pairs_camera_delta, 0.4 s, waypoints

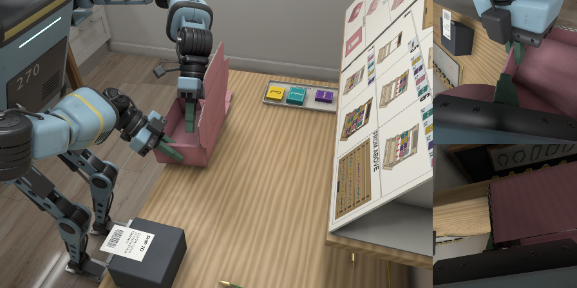R -96 28 913, 77 57 28, 24 -67 71, 9. L -67 -41 879, -7 99 12, 16 -11 98, 0. Base. Camera 682, -3 -73 -69

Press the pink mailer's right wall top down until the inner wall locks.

R: position x=+0 y=+0 z=+0 rotation rx=+0.2 ry=+0.1 rz=-0.1 grip=-9 | L: position x=-3 y=+27 z=+2 | base forward=+0 left=+0 turn_left=+0.0
